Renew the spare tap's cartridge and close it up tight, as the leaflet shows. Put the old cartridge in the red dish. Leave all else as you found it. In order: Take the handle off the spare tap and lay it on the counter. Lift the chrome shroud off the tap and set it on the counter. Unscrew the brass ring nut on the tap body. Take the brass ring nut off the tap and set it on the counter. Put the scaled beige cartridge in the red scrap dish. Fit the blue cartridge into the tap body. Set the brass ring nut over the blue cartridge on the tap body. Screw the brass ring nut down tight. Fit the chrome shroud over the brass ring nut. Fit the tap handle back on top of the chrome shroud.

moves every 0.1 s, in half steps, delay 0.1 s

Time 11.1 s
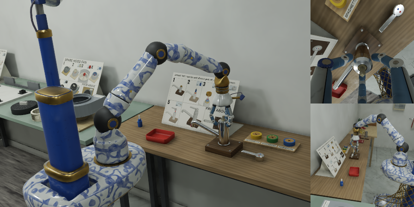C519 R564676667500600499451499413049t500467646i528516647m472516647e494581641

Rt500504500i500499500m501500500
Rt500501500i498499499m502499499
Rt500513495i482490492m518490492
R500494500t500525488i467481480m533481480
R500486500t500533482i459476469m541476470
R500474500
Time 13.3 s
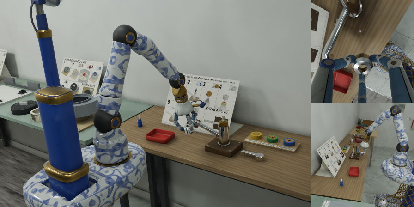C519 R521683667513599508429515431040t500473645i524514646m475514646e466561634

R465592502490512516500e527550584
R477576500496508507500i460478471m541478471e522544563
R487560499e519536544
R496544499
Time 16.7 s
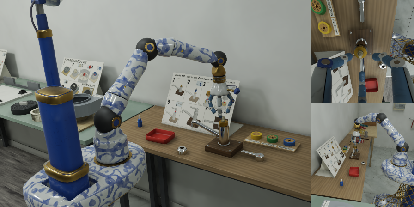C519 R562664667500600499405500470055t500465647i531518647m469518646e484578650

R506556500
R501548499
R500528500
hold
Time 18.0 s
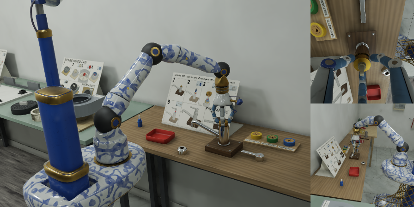C519 R563676667500600500405500470043t500472647i526515647m474515646e489584653

Rt500500499i496497500m504498500
Rt500499499i499499500m500499500
Rt500514495i485491493m515491493
R500500500500492500500t500528487i470483481m530483481
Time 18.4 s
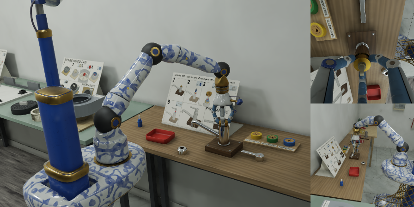C519 R563676667500600499405500470038t500473646i523513647m476513647e489584653

R500500500500482500500t500535479i461478469m539478469
R499498501500468500500t500534480m539478470
R497498500500452500500t500533481
R497498500499426501500t500532481
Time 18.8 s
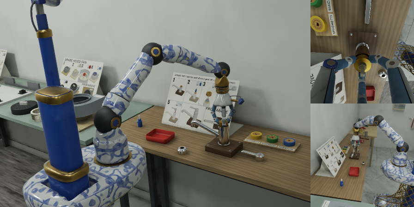C519 R564676667500600499411500455033t500477646i521513646m478512645e489584652

R499498499499400501500m538479471
R499498499499386501500
R499498499500384500500
R499498499500386500500
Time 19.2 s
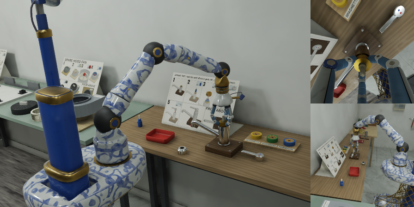C519 R564676667500600499462499408033t500477645i521513646m478512645e491583648

R499498499499386501500
R500498497499386501500
R500498497499386501500
R500498497500384500500
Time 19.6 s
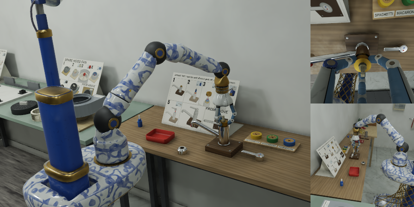C519 R563676667500600499542499409033t500477645i521513646m478512645e493581643

R500498497500384500500
R500498497499386501500
R503498497499386501500
R503498497499386501500
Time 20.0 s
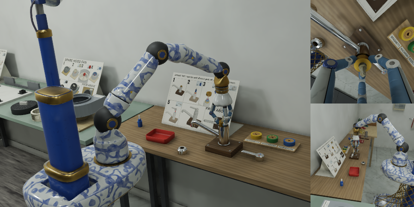C519 R563676667500600499595500470033t500477645i521513646m478512645e495581638

R503498497500386500500m539480471
R503498497500386500500
R503498497500386500500
R501498499499386501500
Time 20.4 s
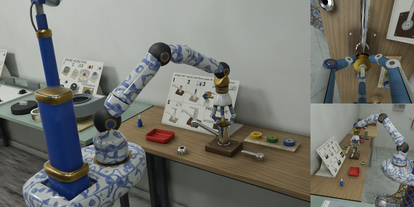C519 R563676667500600500587500550033t500477645i521512646m478513645e497581633

R501498499499386501500
R501498499500386500500
R501498499500384500500
R501498499500384500500
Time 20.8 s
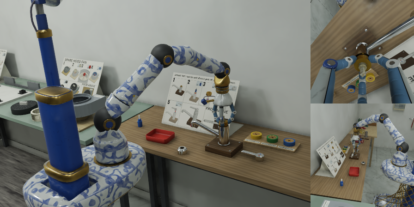C519 R563676667500600500522500598033t500477645i521513646m478513645e499582628

R500498500500386500500
R500498500500386500500
R500500500500386500500
R500500500500386500500e517512471
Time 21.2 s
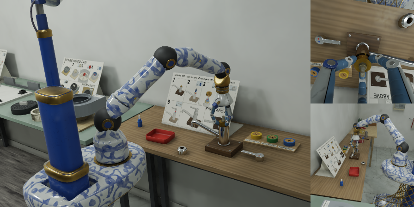C519 R564676667500600500443500582033t500477645i521513646m478513645e502583624

R499500499499386501500
R499500499499386501500
R499500499500386500500
R499500499500386500500
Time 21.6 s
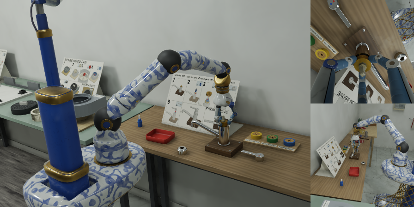C519 R564676667499600499401500514033t500477645i521513645m478513645e505586618

R497500497500388500500
R497500497499408501500
R497500497499432501500
R497500497500464500500
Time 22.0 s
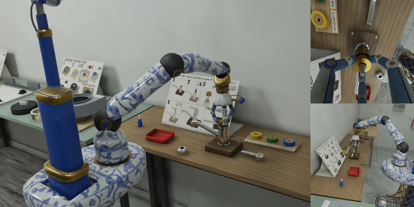C519 R564676668500600499416499445033t500477645i521513645m478512645e507588614

R499500496500488500500
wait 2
Rt500517493i479487489m523489489
R497498497t500499500i499500500m501500500
Ri501500500m499500500
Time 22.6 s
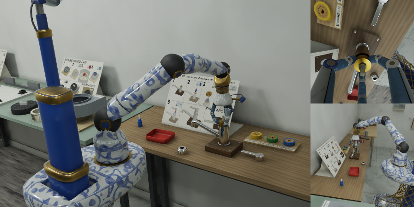C519 R564676668500600500423500436033t500476646i521513646m478512646e508589613

R499498496500504500500t500499500i501501500m499501500
R500498497500524500500t500500499i501501499
R499498499500548500500t500499499i502501499m499501499
R500498500500578500500t500494500i506504501m495504500
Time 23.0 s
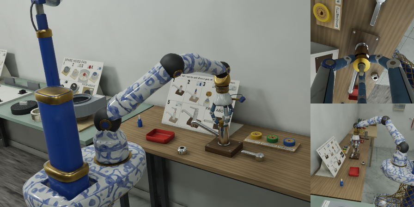C519 R564675667500600500419500441039t500472646i523514646m475513646e507588614

R499498501500602500500t500492500i506503501m493505500
R500498500500614500500i505503501m496503501e490490519
R499500501500616500500t500498500
R500500500501616499500i502501500
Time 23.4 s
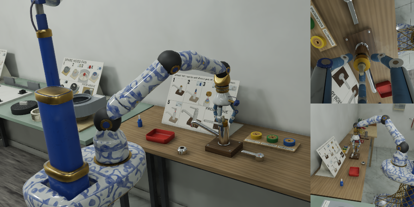C519 R563675667500600499400500504053t500465646i528517646m470518646e505586617

R500498503501614499500t500500501
R500500500500614500500
R501500499500616500500
R500500500500616500500
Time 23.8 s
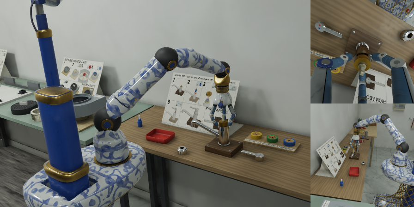C519 R563675667500600500436500577054t500465647i530518646m470518647e502583622

R499498501500614500500
R500498500500614500500
R500500500500614500500
R500500500500616500500
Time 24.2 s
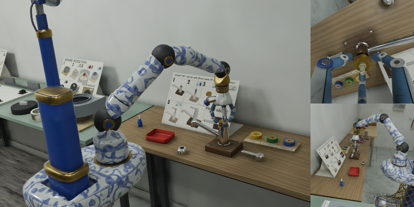C519 R563675667500600500514500599054t500465647i530518646m470518647e500582627

R500498500500616500500
R500498500501614499500
R500500500501614499500
R499500501500614500500
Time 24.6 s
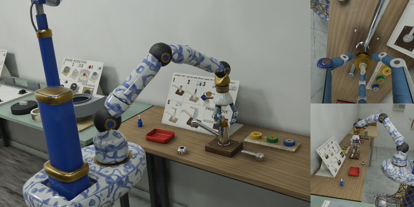C519 R564675667500600500583500556054t500465647i530518646m470518647e497581633

R500500500500616500500
R500500500500616500500e492500520
R500500500500614500500
R500498500500614500500
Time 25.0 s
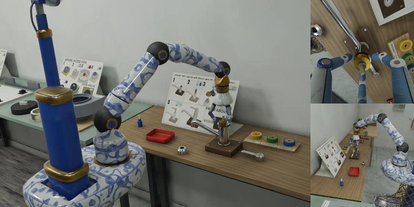C519 R563675667499600500597500476054t500465647i530518646m470518647e495581637

R499498501499616499500
R499500501500616497500
R500500500501614499500
R500500500501614499500
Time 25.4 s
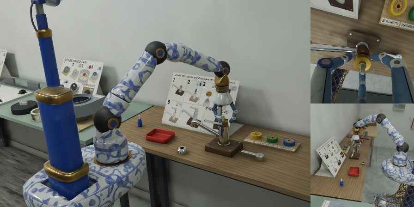C519 R563675667500600499548500412054t500465647i530518646m470518647e493581643

R500500500500614500500
R500500500500614500500
R500500500500616500500
R500500500500616500500
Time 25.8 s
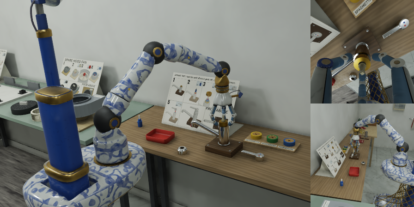C519 R564675667500600500458500409054t500465647i530518646m470518647e490583649

R499500501500610500500
R500500500499592499500
R500498500499568499500
R500500500500536500500
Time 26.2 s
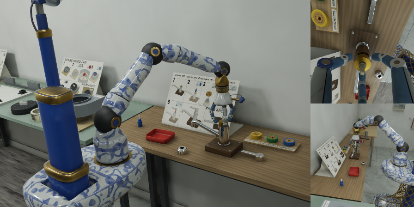C519 R564675667500600499411499455054t500465647i530518646m470518647e489584653

hold
R499500499
R499498499500500500500
hold
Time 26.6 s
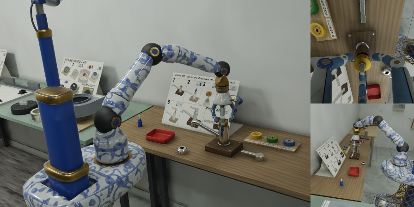C519 R564675667499600499405499470054t500465647i530518646m470518647e488585654

R500500500t500503500i498499500m503498500
R500502500t500506500i496498500m505497500
hold
Rt500506500i496498500m505497500
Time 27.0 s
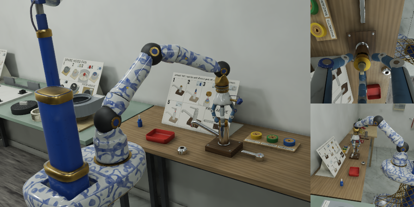C519 R563675667500600500404499470049t500468647i529517646m472516647e488585654

Rt500506500i496497500m505497500
Rt500506500m505497500
Rt500501500i496498500m502499500
Rt500500499i496498500m500500499
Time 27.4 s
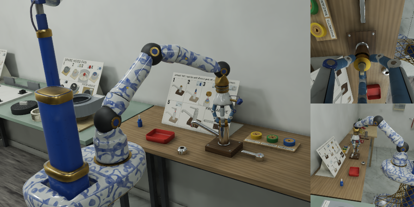C519 R564675667500600500404499470038t500474647i524514646m477514647e488585654

R499500499500496500500t500503499i499500500m503498499
R500500500500476500500t500517493i484491492m519489491
R500500500500452500500t500527488i473484483m531482482
R500500500500422500500t500527487i472483482m532482480
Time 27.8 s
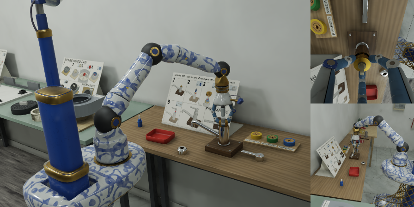C519 R564676667500600499408499460035t500475647i522513646m478513647e489585654

R499498499500398500500
R499498499500386500500t500529485i469481479m534480477e511488469
R499498499500384500500t500532482i466480475m537479472
R500498500500386500500t500534479i462478471m540477468
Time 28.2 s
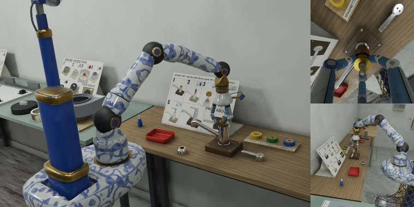C519 R563676667500600500458500409033t500476646i522512646m479512646e490583649

R500498500499386501500
R500498500499384501500t500534480
R501498499500384500500
R500498497500384500500
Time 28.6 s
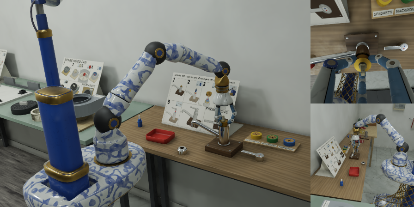C519 R563676667499600499539500408033t500476646i522512645m479512646e492582644

R501498499500384500500
R501498499500386500500
R501498499500386500500
R501498499500384500500
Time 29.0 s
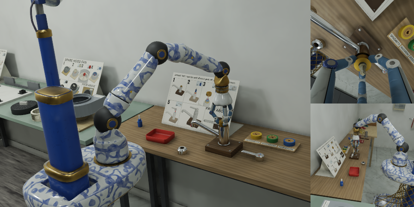C519 R563676667500600499594500467033t500476646i522512645m479512646e494581639

R500498500499384501500
R501498501499386501500
R501498501500386500500e516504469
R500498500501384501500
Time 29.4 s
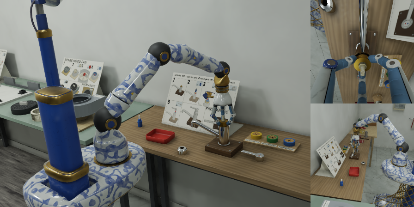C519 R563675667500600499588501548033t500476646i522512645m479512646e497581634

R500498500500384500500
R501498501499384501500
R501498501499386501500
R501498501499386501500
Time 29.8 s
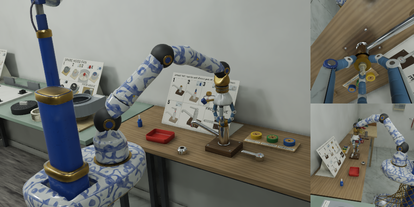C519 R563675667500600499523501597033t500476646i522512645m479512646e499581628

R500498500500384500500
R500498500500384500500
R499498501500384500500
R499498501499386501500
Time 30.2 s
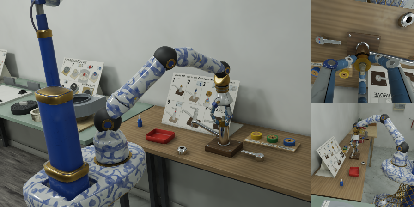C519 R564675667500600499444500583033t500476646i522512645m479513646e502583623

R499498501499386501500
R500498500500384500500
R500498500500384500500
R499498499500384500500
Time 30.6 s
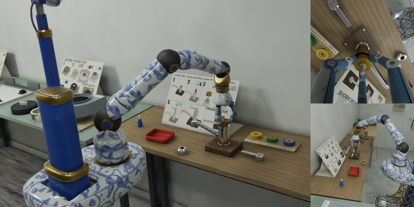C519 R564675668500600500401500514033t500476646i522512645m479513646e504585619

R500498500499388501500e515516473
R499498499499408501500
R499498499500434500500
R499498499500464500500
